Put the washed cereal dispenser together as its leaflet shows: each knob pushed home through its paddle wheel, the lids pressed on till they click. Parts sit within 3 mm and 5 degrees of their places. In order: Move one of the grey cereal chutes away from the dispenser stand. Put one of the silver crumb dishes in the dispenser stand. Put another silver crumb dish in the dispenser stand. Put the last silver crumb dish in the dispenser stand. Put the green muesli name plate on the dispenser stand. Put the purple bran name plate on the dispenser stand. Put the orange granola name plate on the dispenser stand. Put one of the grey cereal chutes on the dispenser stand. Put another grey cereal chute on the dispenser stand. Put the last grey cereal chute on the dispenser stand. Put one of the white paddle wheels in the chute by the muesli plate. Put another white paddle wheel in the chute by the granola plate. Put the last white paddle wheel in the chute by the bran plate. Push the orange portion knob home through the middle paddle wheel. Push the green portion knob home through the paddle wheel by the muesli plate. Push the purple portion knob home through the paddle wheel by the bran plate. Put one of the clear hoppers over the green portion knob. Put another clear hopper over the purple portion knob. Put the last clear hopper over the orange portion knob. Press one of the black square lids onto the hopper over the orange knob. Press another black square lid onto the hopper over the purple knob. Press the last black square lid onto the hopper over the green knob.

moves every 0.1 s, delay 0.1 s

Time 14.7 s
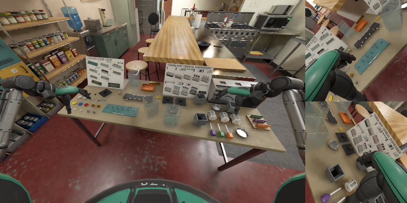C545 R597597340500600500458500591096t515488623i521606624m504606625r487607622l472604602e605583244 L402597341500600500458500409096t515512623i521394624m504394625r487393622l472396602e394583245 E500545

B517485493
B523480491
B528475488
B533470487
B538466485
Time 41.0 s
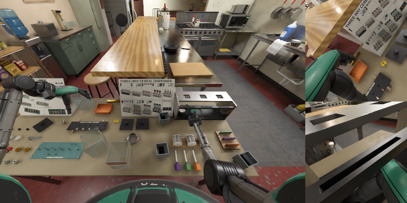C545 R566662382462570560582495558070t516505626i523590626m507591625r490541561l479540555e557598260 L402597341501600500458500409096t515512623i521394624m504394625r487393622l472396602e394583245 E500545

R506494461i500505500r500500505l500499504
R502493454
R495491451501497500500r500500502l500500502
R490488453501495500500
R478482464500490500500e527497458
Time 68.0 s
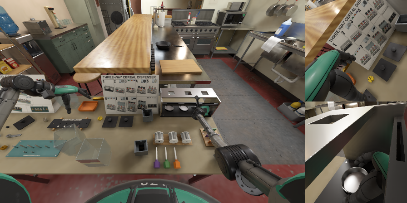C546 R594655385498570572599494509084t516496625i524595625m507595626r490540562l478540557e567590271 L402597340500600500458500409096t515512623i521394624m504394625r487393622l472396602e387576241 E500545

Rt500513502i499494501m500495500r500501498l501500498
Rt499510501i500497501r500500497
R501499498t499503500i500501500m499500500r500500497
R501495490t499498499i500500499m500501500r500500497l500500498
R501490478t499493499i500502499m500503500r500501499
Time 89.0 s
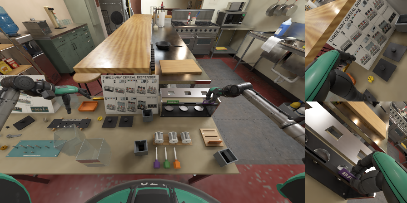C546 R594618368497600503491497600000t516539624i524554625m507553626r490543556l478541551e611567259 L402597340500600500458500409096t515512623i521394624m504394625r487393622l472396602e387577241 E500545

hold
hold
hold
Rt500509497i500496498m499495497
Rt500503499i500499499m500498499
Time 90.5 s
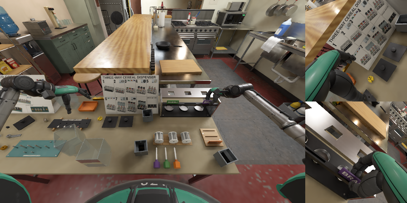C546 R594619368496600503491496600017t515531624i524562625m506563625r490540561l479539556e611568258 L402597340500600500458500409096t515512623i521394624m504394625r487393622l472396602e387576241 E500545

Rm500499500r500500502
Rr500500502l500500502
Rr500500502
R500497500r500500502l501500502
R500484499
R501469498t500499499i500502500m500502500
R503458491500501500500
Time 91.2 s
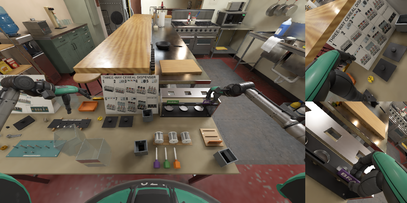C546 R594615367496600503491496600016t516531625i524562625m506562625r490540566l479539560e612567258 L402597340500600500458500409096t515512623i521394624m504394625r487393622l472396602e387577241 E500545

R504458482499501500500
R506469469499502499500e523473475
R506485460498502499500
R505506456498502500500
R503522457
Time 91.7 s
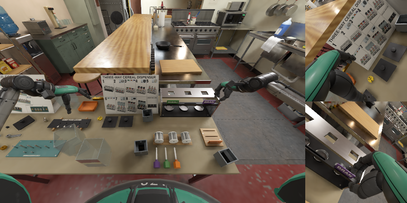C546 R597600354498600503494497600019t515530624i524564625m506564625r490540566l479539560e621555249 L402597340500600500458500409096t515512623i521394624m504394625r487393622l472396602e387576241 E500545

R502533459498501500500
R501536461498501500500
R501537462
R501537462499501500500
R501536462499502500500
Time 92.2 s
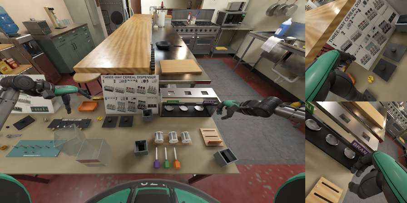C546 R598617334498600501496499600019t515530624i524564625m506564625r490540566l479539560e627536237 L402597340500600500458500409096t515512623i521394624m504394625r487393622l472396602e387576241 E500545

R502536462499502500500
R502536462499502500500
R502535465
R501534475499501500500
R500531485
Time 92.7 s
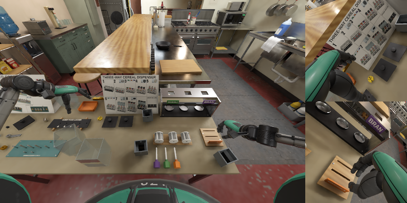C546 R599635315499600500499500600019t515530624i524564625m506564625r490540566l479539560e628529235 L402597340500600500458500409096t515512623i521394624m504394625r487393622l472396602e387576241 E500545

R500519493
R500507498
hold
hold
hold
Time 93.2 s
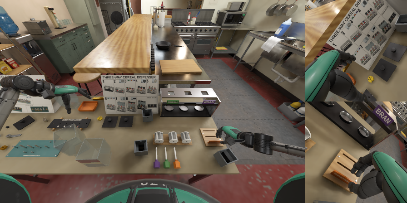C546 R599642313499600499499501600019t515530624i524564625m506564625r490540566l479539560e628534235 L402597340500600500458500409096t515512623i521394624m504394625r487393622l472396602e387576241 E500545

hold
R495504502500501500500
R491509503
R492514503
R497516501
R500517500
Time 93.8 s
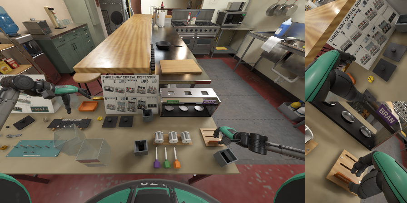C546 R596645314499600499500501600019t515530624i524564625m506564625r490540566l479539560e627539235 L402597340500600500458500409096t515512623i521394624m504394625r487393622l472396602e387576241 E500545

R500516500
R500510500
hold
hold
Rt500502500i500497500m500497500
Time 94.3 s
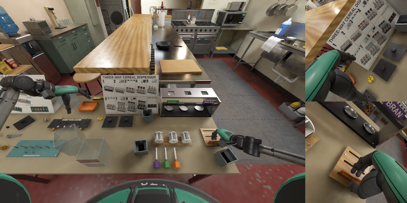C546 R596652314499600499500501600019t515530624i524564625m506564625r490540566l479539560e626545234 L402597340500600500458500409096t515512623i521394624m504394625r487393622l472396602e387576241 E500545

Rt500504500i500495500m500495500
Ri500495500m500495500
Rt499503500i500495500m500495500
Rt499503500i500495500m500495500
Ri500495500m500495500
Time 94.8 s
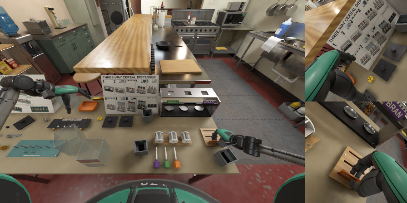C546 R596652314499600499500501600009t515534624i524558626m506557625r490540566l479539560e626545234 L402597340500600500458500409096t515512623i521394624m504394625r487393622l472396602e387576241 E500545

Rt500503501i500494500m500495500
Rt500503501i500495500m500495500
Rt500501500i499497500m500499500
Rt501505498i499498499m500499499l500500499
Rt501510496i498496498m499497498r500500497l500500498
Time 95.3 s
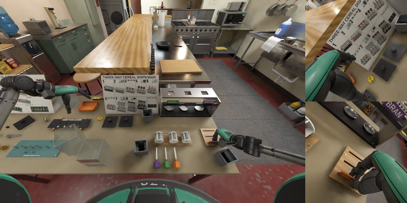C546 R596651314499600499500501600002t515535625i524552626m507553626r490540566l479539560e626545234 L402597340500600500458500409096t515512623i521394624m504394625r487393622l472396602e387576241 E500545

Rt501512495i499495497m499495497l501500497
Rt501511496r500500497
Ri499493498m500494497r500500497l501501497
Ri498494498r500500497
Rr500500497l500500498
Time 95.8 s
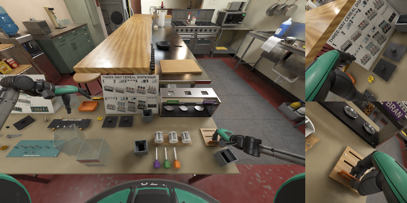C546 R596652314499600499500501600000t515537624i525552626m506552625r490540561l479540556e626545234 L402597340500600500458500409096t515512623i521394624m504394625r487393622l472396602e387576241 E500545

Rt501511497r500501497l500500498
R500498500
R500488500m499495498r500501498l500501498
R500477500
R501471500
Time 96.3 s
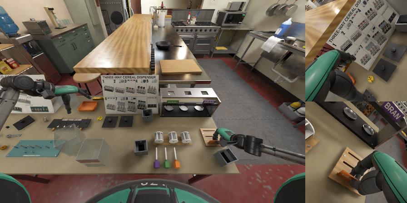C546 R596649314499600500500500600000t515537624i524552625m506552625r490541558l479540552e626544234 L402597340500600500458500409096t515512623i521394624m504394625r487393622l472396602e387576241 E500545

R500471503m500494497r500501499l500501499
R500471517
R501473532
R501476543r499501499
R501478547
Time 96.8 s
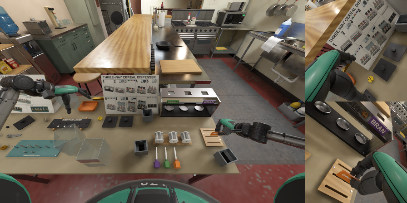C546 R596634322499600499500501600000t515538624i524552625m507552625r490542557l478541551e627536235 L402597340500600500458500409096t515512623i521394624m504394625r487393622l472396602e387576241 E500545

R498478548500501500500
R495478547502501499500
R488477543505501498500
R480475539508501498500
R470475532511502497500
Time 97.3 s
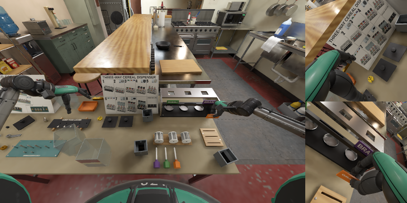C546 R593623346500600503502497600000t515538624i524552625m507552625r490542556l478541551e623553242 L402597340500600500458500409096t515512623i521394624m504394625r487393622l472396602e387576241 E500545

R463476525514503496500
R457477517517504495500e486523510
R454477513518504495500
R454480511517504495500
R458486512516504496500
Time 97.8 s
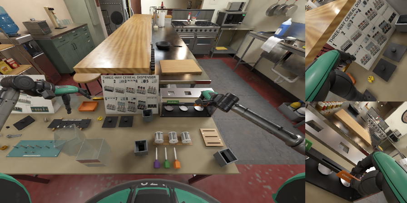C546 R573611358508596528506471596000t515538624i524552625m507552625r490542556l478541551e616566248 L402597340500600500458500409096t515512623i521394624m504394625r487393622l472396602e387576241 E500545

R471499514511503497500
R486511514
R496512510502500499500
hold
hold
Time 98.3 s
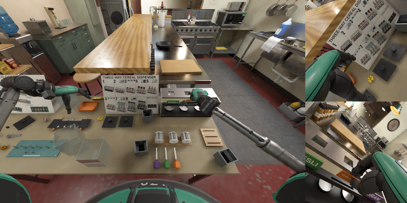C546 R563612364513591540508459591000t515538624i524552625m507552625r490542556l478541551e606578253 L402597340500600500458500409096t515512623i521394624m504394625r487393622l472396602e387576241 E500545

hold
hold
hold
R499506500501497498500
R499510500502495495500
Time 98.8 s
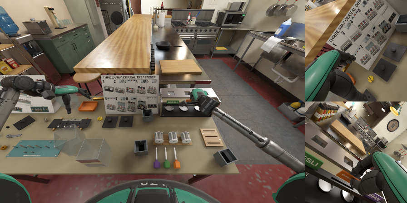C546 R563612364513590541508458591000t515538624i524552625m507552625r490542556l478541551e606578253 L402597340500600500458500409096t515512623i521394624m504394625r487393622l472396602e387576241 E500545

R499511500
R499506500
R499503500496500500500
R500501502491500500500i499495499
R501501505485500500500
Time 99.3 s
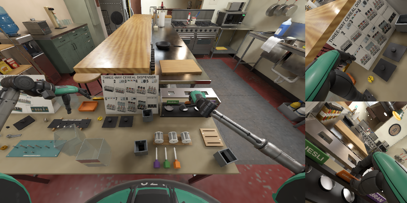C546 R563616364515591540502460592000t515538624i524552626m507552625r490542556l478541551e606578253 L402597340500600500458500409096t515512623i521394624m504394625r487393622l472396602e387577241 E500545

R501500508483500501500
R501500509482500501500
R501500508482499501500
R499500507483499502500
R497501506487500503500
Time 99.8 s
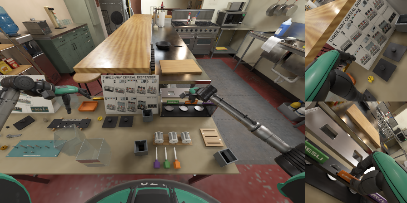C546 R563617367513599511501489599000t515537624i524552626m507552625r490542556l478541551e603575263 L402597340500600500458500409096t515512623i521394624m504394625r487393622l472396602e387577241 E500545

R500503504492500508500e498496508
R504505502497500513500e506497497
R506505500500500510500
R503503500
hold
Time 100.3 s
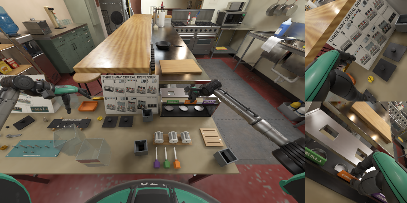C546 R563618368499600501502499600000t515537624i524552626m507552625r490542556l478541551e602573267 L402596340500600500458500409096t515512623i521394624m504394625r487393622l472396602e387576241 E500545

R500502500500500500500
hold
hold
Rt501508498i499497499m499495498
Rt500503499i500499499m500498499
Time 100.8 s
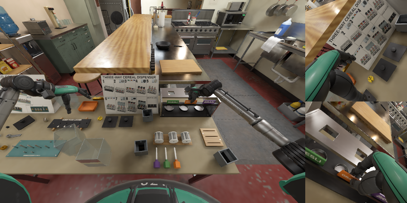C546 R563618368499600502502498600000t515537624i524552626m507552625r490542556l478541551e602573267 L402597340500600500458500409096t515512623i521394624m504394625r487393622l472396602e387576241 E500545

Rt500499500i500501500m500501500
Rt500499500i500501500m500502500
Rt500498500i500502500m500502500
Rt500498500i500503500m500503500
Rt500495500i499507500m500507500r500499501l500499501
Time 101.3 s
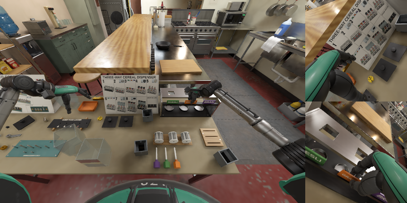C546 R563619368499600501502499600004t514535624i524554626m507554625r490542556l478541551e602573266 L402597340500600500458500409096t515512623i521394624m504394625r487393622l472396602e387576241 E500545

Rt500495500i500509500m500508500r500497503l500499504
Rt501498500r500499506l500499503
Ri500503500r500499505l501499506
Rl501499504
Rr500500502l501499503
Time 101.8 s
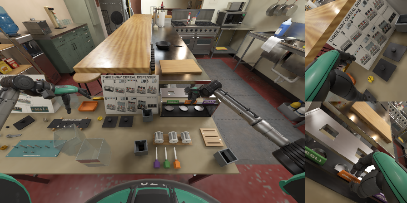C546 R563619368499600501502499600017t515531624i524563626m507563625r490540562l478540557e602573266 L402597340500600500458500409096t515512623i521394624m504394625r487393622l472396602e387576241 E500545

Rr500500502
Rr500500502l500500501
Rr500500502l500500501
R500497500
R499483499
R496469498t500498500i500502500m500502500r500500501
R484466491500499500500t500492500i500508500m500508500
